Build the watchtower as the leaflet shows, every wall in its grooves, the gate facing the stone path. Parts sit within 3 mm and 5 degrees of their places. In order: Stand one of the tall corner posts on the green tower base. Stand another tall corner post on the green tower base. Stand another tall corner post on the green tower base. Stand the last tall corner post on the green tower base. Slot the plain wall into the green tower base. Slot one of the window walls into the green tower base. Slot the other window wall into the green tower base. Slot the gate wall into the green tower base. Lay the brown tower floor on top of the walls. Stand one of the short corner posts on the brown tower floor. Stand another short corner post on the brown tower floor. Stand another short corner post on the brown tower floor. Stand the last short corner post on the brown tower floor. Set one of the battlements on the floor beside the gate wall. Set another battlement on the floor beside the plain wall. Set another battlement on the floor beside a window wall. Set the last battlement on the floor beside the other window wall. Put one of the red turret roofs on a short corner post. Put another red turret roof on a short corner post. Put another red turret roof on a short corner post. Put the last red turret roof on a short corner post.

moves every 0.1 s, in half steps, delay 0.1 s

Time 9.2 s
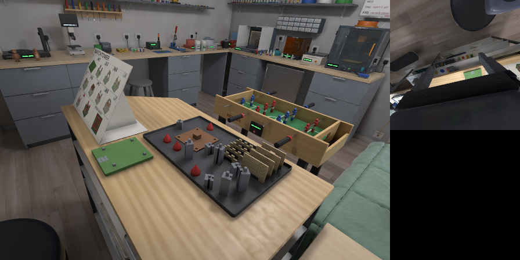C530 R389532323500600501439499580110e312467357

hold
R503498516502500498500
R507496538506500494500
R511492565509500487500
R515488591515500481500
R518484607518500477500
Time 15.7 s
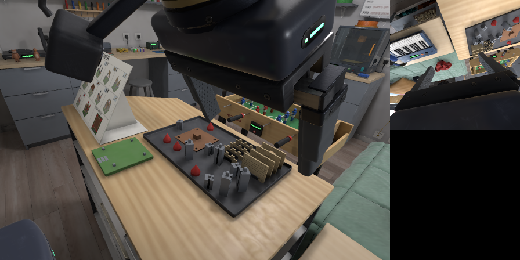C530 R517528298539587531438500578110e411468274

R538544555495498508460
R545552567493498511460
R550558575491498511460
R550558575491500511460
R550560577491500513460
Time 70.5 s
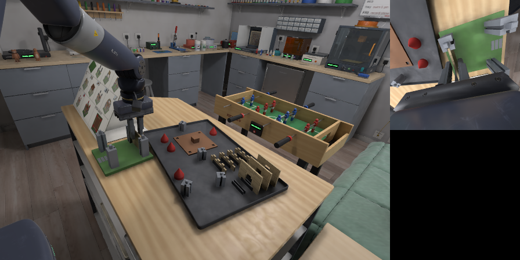C530 R456594396499600499422499437017e439487330

R529438488500502500500
R557438480
R582454470500504500500
R594476467500506500500
R600490465500506500500
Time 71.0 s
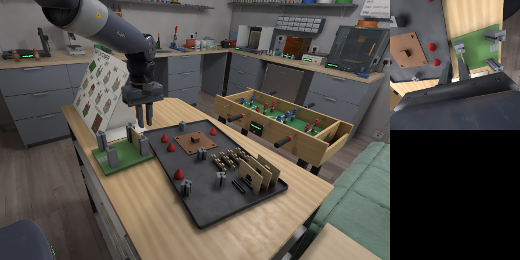C530 R467580392499600499421499438017e442482322

R604496464500506500500
R602500464500506500500
R602502464500506498500
R604502464500506498500
R602502462500506498500
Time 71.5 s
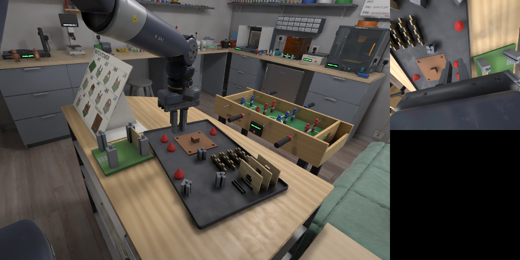C530 R494579384499600500418499443017e454484320

R600502465500506498500
R600502465500506500500
R600504465500506500500
R602504464500506498500
R600506465500506498500
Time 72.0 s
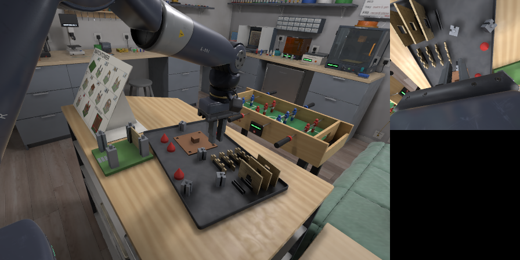C530 R522580375498600500415499448017e468491318

R600510465500506498500
R592516467500506498500
R584520470
R559526480502502500500
R531530488
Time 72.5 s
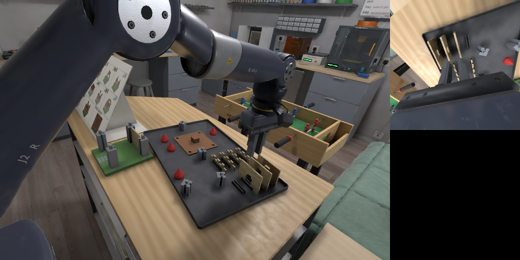C530 R548584366499600499412499452017e483503318

R512518495
hold
R498498498
hold
R498502498
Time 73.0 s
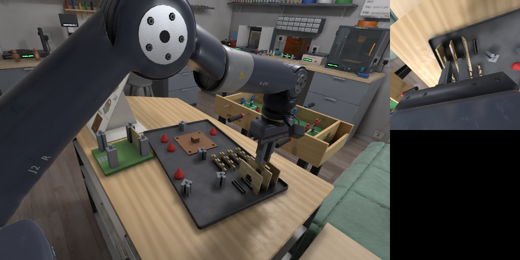C530 R552588365499600500412499452017e486506318

R498514498
R498530498498502500500
R498536500
R498534500
R500518498
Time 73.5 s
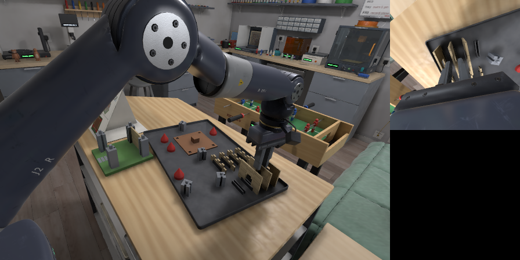C530 R552594365499600499412499453017e487508319

hold
hold
R498498498502500500483
hold
hold
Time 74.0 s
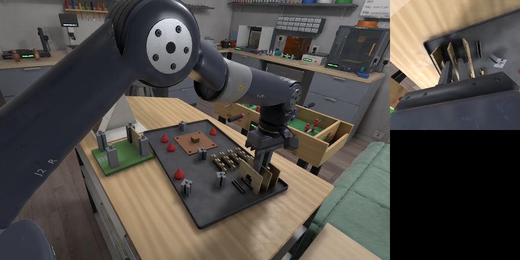C530 R552597365499600500412499453017e488509319

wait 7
R498500500
hold
hold
R498500498
hold
R498496498
R498474498
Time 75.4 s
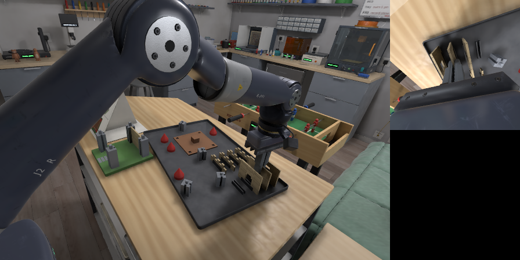C530 R552596365499600500412499453003e488509319

R496448498498504500500
R486418501500514498500
R474402504500526500500
R450404506500532500500
R430418509500536500500
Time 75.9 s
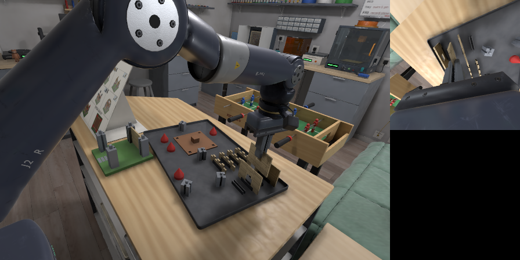C530 R549581365500600500407500462003e483502317

R415438510500538500500
R407460511500538502500
R401478511500538502500
R403488511500538500500
R403494513500538500500
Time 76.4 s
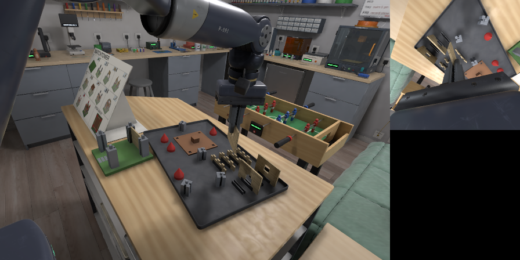C530 R527567368500600500400500496003e467487313

R403498513500538500500
R405502511502538502500
R407500511502538502500
R407500511500538502500
R403500513500538500500
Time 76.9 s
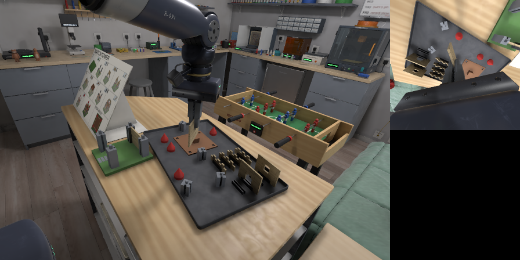C530 R501567372500600500405500532003e452478309

R401500513500538500500
R399502511500538502500
R395506512502538502500
R391508514502536502500
R397516514500532502500
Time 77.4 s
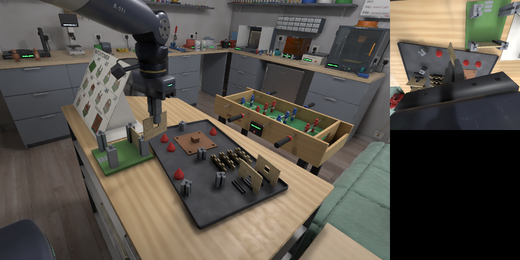C530 R473568376500600500423500563003e440474306

R413526510500528502500
R442534506500518502500
R474536502500508502500
R492524501
R500508498
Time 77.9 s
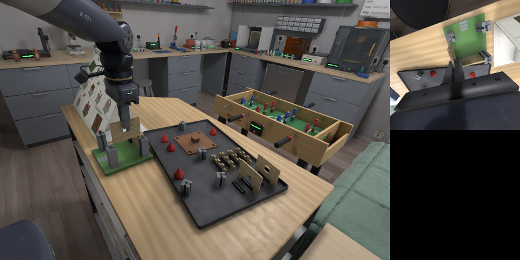C530 R454575378499600499437500578003e434474308

hold
R502498498
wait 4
R502500498
hold
hold
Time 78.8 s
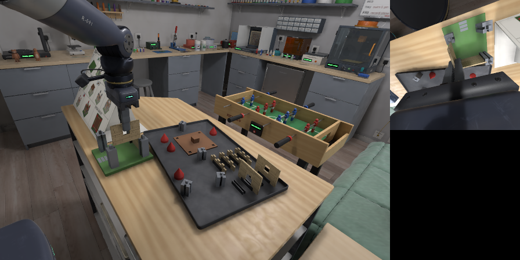C530 R454576378499600499438500578003e435474309

hold
R500500498
R500504498502500498500
R500506498
R500506498
R502508498
R502508498
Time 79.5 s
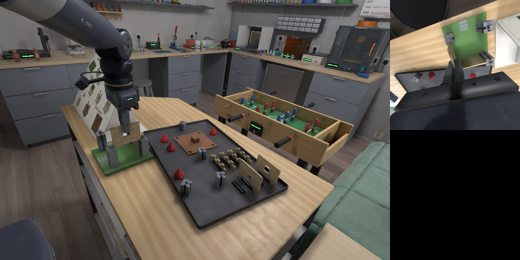C530 R454578378500600500438500578003e435474309

R500506498
R500502498
hold
hold
R500514498
R500532498
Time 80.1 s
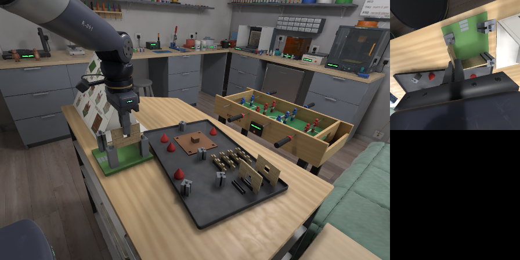C530 R454580378500600500438500578003e435475310

R502542498
R502544498
R500538498
R500532498
R500526498
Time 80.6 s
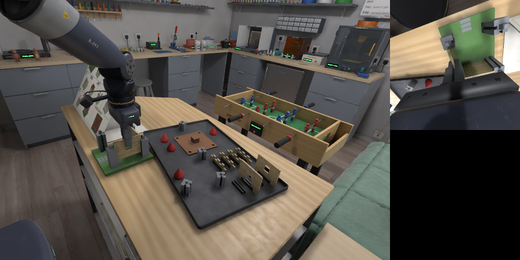C530 R454591378500600500438500578003e436477315

R502518498
R500508498
hold
hold
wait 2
R502498498500500500514
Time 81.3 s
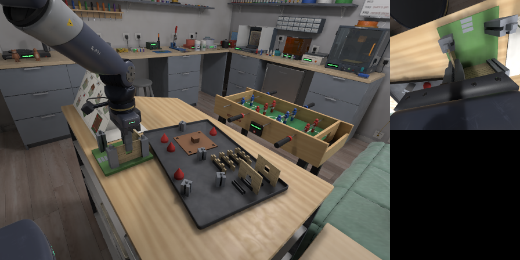C530 R454594378500600500438500578003e437479318

hold
hold
R500498498
hold
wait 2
R500474498
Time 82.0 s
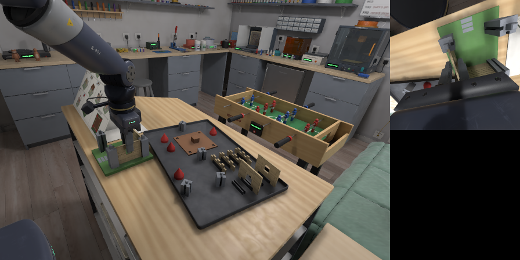C530 R454594378500600500438500578017e437479318

R508450497
R542446495502490500500
R577456490502478498500
R599470489502468496500
R607482488504464496500
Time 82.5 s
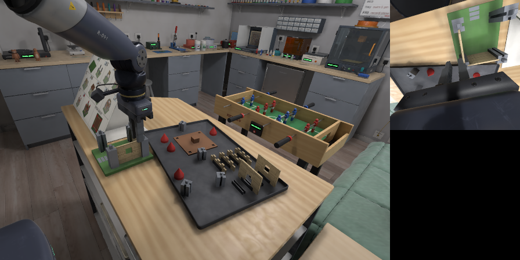C530 R465583377501600501429500571017e439476312

R603492488504462496500
R599496489504462496500
R596498491506462496500
R594498491506462496500
R589500489506462496500
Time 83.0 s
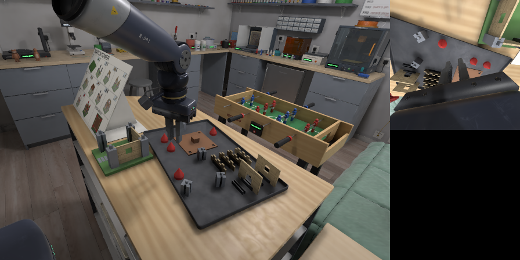C530 R492581375502600507409499542017e449478312

R589500489506462498500
R588498492506462498500
R588498492506462498500
R585498490504462500500
R589498489504462500500
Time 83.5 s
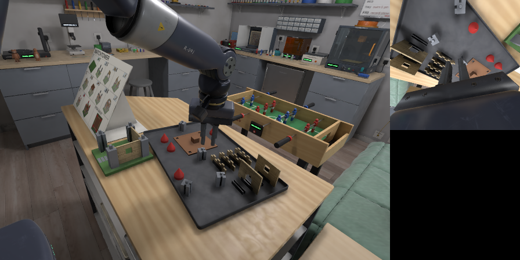C530 R517581373500599513400499507017e462484312

R588498492506462500500
R589500489506464500500
R595502489506464500500
R599506489506462500500
R597512489506464502500
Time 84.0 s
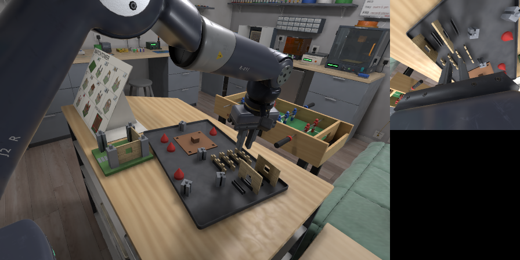C530 R542581371494598517404499472017e478495314

R587518490504470502500
R564526491504480500500
R536528495502490498500
R514516499502496498500
hold
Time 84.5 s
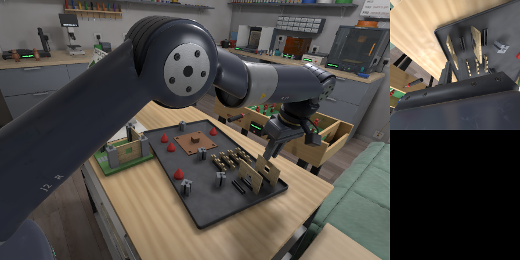C530 R559588369490598518412499453017e494514316

R500498498500500500500
hold
hold
R498498498
hold
R498506498
